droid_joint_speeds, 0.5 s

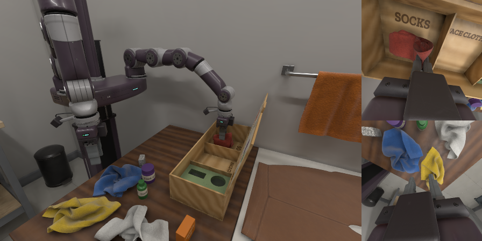R joints 26 45 -10 138 1 7 -72, 333 -318 191, 0 0 -100, 71 -70 0, 36. L joints -2 87 -11 53 -5 50 9, 614 178 100, 0 6 -100, 6 -100 -6, 8. Torso joints 835. Base. Camera 813 -585 532, -46 79 -41, 87 50 -1

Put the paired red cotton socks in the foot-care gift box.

[0.00, 0.00, 0.00, 0.00, 0.00, 0.00, 0.00, 0.61, 0.08, -0.01, 0.02, 0.03, 0.06, -0.06, -0.13, 0.94, 0.000, 0.000, 0.000, 0.000]
